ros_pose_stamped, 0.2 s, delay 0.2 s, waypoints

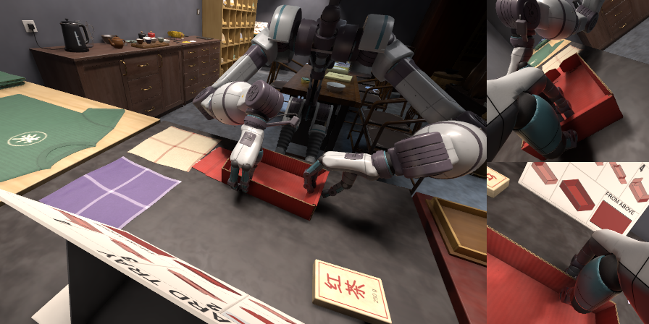R 797 -65 852, 0 0 -100, 100 -10 0, 0, tips 21 46 152, 29 63 154, 6 64 154. L 725 141 869, -2 -23 -97, 10 97 -23, 19, tips 22 -38 151, 30 -77 155, 6 -78 156. Base. Camera 1273 85 1271, -78 -27 -56, -38 92 10
right_pose: {position: {x: 0.7975, y: -0.0655, z: 0.8517}, orientation: {x: -0.740, y: -0.672, z: 0.000, w: 0.001}}
right_gripper: {position: 0.0000}
right_thumb: {thumb_x: 0.0211, thumb_y: 0.0459, thumb_z: 0.1524}
right_index: {index_x: 0.0293, index_y: 0.0635, index_z: 0.1542}
right_middle: {middle_x: 0.0060, middle_y: 0.0641, middle_z: 0.1542}
left_pose: {position: {x: 0.7248, y: 0.1409, z: 0.8692}, orientation: {x: -0.051, y: -0.992, z: 0.116, w: 0.003}}
left_gripper: {position: 0.0189}
left_thumb: {thumb_x: 0.0216, thumb_y: -0.0382, thumb_z: 0.1511}
left_index: {index_x: 0.0305, index_y: -0.0774, index_z: 0.1548}
left_middle: {middle_x: 0.0058, middle_y: -0.0777, middle_z: 0.1559}
base: {forward: 0.0000, left: 0.0000, turn_left: 0.000}

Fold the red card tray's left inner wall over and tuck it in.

right_pose: {position: {x: 0.7973, y: -0.0656, z: 0.8468}, orientation: {x: -0.740, y: -0.672, z: 0.002, w: 0.002}}
right_thumb: {thumb_x: 0.0223, thumb_y: 0.0628, thumb_z: 0.1464}
right_index: {index_x: 0.0289, index_y: 0.0521, index_z: 0.1496}
right_middle: {middle_x: 0.0057, middle_y: 0.0600, middle_z: 0.1516}
left_pose: {position: {x: 0.7253, y: 0.1364, z: 0.8554}, orientation: {x: -0.051, y: -0.998, z: 0.032, w: -0.001}}
left_gripper: {position: 0.0310}
left_thumb: {thumb_x: 0.0216, thumb_y: -0.0331, thumb_z: 0.1529}
left_index: {index_x: 0.0295, index_y: -0.0837, index_z: 0.1542}
left_middle: {middle_x: 0.0058, middle_y: -0.0841, middle_z: 0.1533}
base: {forward: -0.0004, left: -0.0003, turn_left: 0.000}
